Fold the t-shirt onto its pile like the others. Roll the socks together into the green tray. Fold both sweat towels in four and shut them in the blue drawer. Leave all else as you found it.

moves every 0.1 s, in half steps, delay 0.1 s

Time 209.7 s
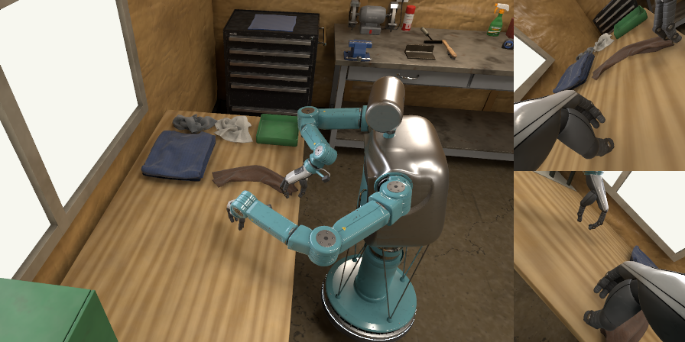C540 R538771539500600499400500506036t515521624i521572626m504572626e556727611 L483770498500600500544500410031t515476624i521430625m504430625e549727435

R497504554500538500500m500501500e502456518
R499506553500538500500e502462518
R499504553500538500500e504468518
R500506549502536499500e504472518
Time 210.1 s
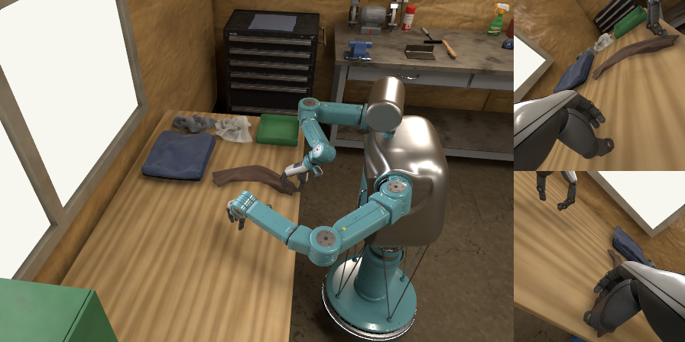C540 R537772550500600499406500533037t515521624i521572626m504573626e556720615 L483770498500600500544500410031t515476624i521430625m504430625e549727435

R498506545502532499500e505472513
R499510540502528499500e505472513
R500510536500526500500i500501500e505472509
R499510528500520500500e504478505
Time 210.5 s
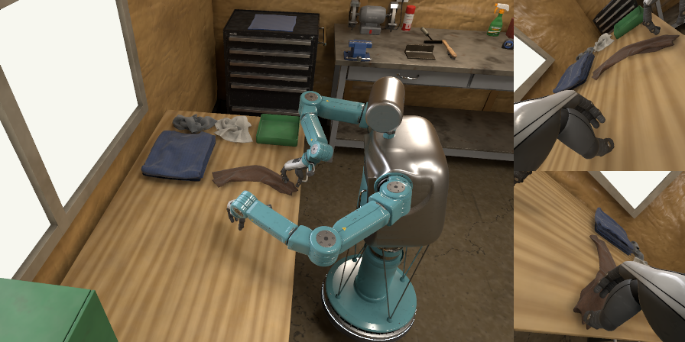C540 R537774560500600500416500555037t515521624i521572626m504573626e557714618 L483770498500600500544500410031t515476624i521430625m504430625e549727435

R500510519500514500500e502486506
R499514511500508500500e500492500
R499518504e499496498
R500524500e498504494
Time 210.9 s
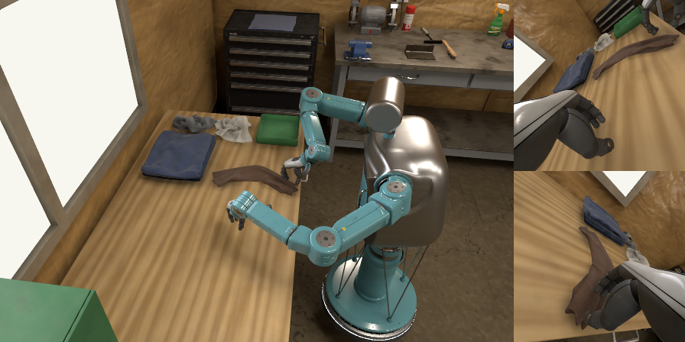C540 R537776565500600500423500564037t515521624i521573626m504573626e558711619 L482770498500600500544500410031t515476624i521430625m504430625e549727435

R500526500
R500522500
R500514500
hold
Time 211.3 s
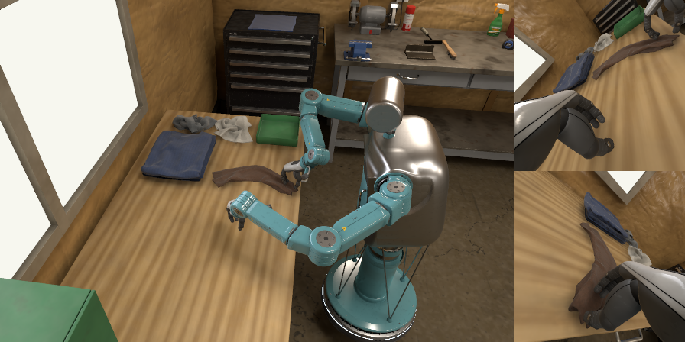C540 R537781565500600500423500564037t515521624i521573626m504573626e557712618 L482770498500600500544500410031t515476624i521430625m504430625e549727435

hold
hold
R500502500
R501506497
R503510497
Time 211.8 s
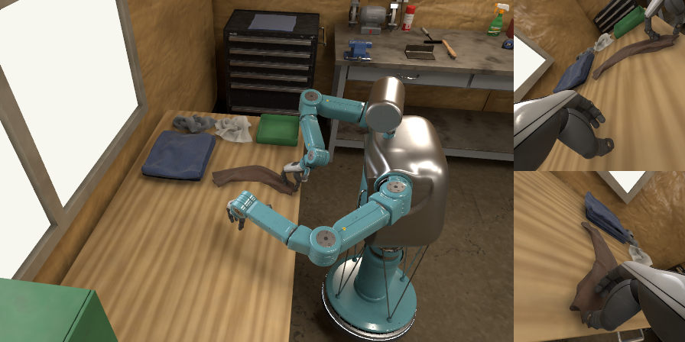C540 R537782565499600500423500564037t515521624i521573626m504573626e557713618 L483770498500600500544500410031t515476624i521430625m504430625e549727435

R503512497
R502512499
R502508499
hold
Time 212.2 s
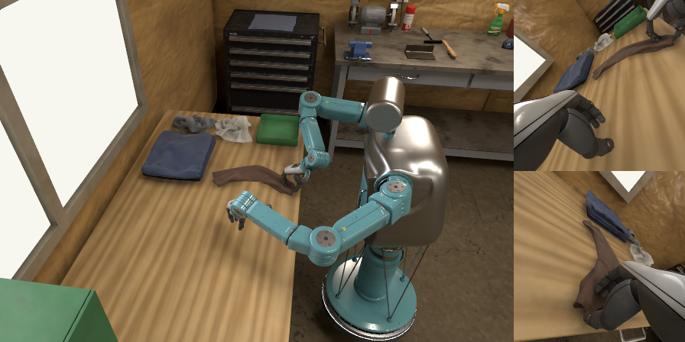C540 R538785564499600500423500564037t515521624i521573626m504573626e557714617 L483770498500600500544500410031t515476624i521430625m504430625e549727435

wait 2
R500502500
R500504500
R500506500
R500506500
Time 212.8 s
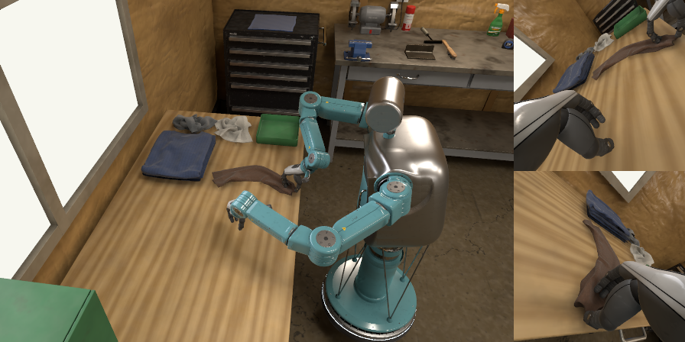C540 R538785564499600500423500564037t515521624i521573626m504573626e557715617 L483770498500600500544500410031t515476624i521430625m504430625e549727435

R500508500
R500508500
R500506500i500500499
R500506500
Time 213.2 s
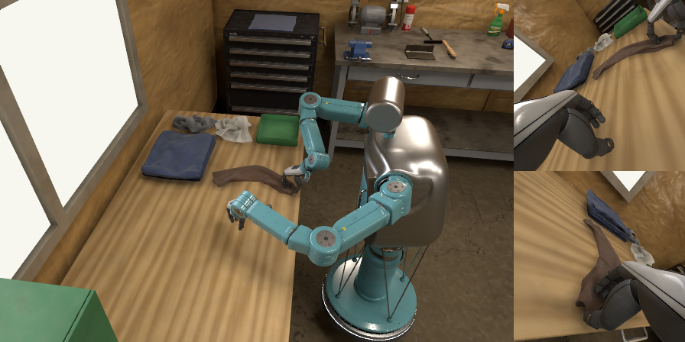C540 R538786564499600500423499564037t515521624i521573626m504573625e557716617 L483770498500600500544500410031t515476624i521430625m504430625e549727435

R500506500499500498500t500501500i500498500m500499500
Rt500504500i500497500
Rt501510498i500494499m500497499
Rt501515497i500490498m500495499
